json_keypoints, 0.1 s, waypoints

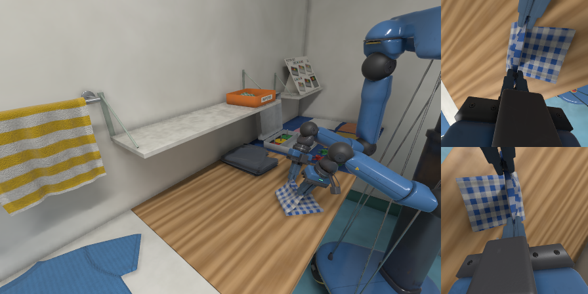R 439 -138 883, 39 28 -88, 92 -3 39, 5. L 444 -27 884, 37 -30 -88, -92 3 -39, 9. Base. Camera 798 629 1408, -5 -91 -41, -99 9 -6
{"right": {"points": [392.6, -171.4, 988.1, 427.5, -137.6, 877.6, 450.4, -138.5, 887.4]}, "left": {"points": [400.1, 8.7, 990.0, 431.0, -27.0, 878.7, 457.5, -27.8, 890.0]}, "base": [0.0, 0.0, 0.000]}

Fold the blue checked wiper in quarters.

{"right": {"points": [358.3, -169.4, 971.2, 400.2, -136.5, 862.8, 424.0, -137.3, 875.0]}, "left": {"points": [366.7, 10.3, 973.2, 406.6, -25.9, 865.3, 428.3, -26.6, 876.3]}, "base": [-0.2, 0.0, 0.000]}
